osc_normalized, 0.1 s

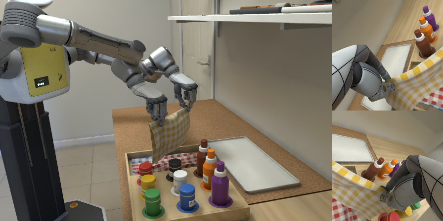R 709 -60 214, 8 -2 -100, 99 -15 8, 0, tips 18 44 133, 18 59 135, 7 48 68, -11 46 60. L 737 124 212, 9 -1 -100, -98 15 -9, 0, tips 18 -44 133, 18 -59 134, 7 -49 68, -11 -47 60. Base. Camera 1170 -872 568, -44 84 -32, 89 45 -4

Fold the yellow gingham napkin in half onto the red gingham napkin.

[-0.005, -0.012, -0.001, 0.001, -0.006, -0.030, 1.00, 0.000, 0.000, 0.000, 0.000, 0.000, 0.000, 0.000, 0.000, 0.000, 0.000, 0.000, 0.000, 0.015, -0.016, -0.001, 0.002, -0.005, -0.030, 1.00, 0.000, 0.000, 0.000, 0.000, 0.000, 0.000, 0.000, 0.000, 0.000, 0.000, 0.000, 0.000, 0.000, 0.000, 0.000]
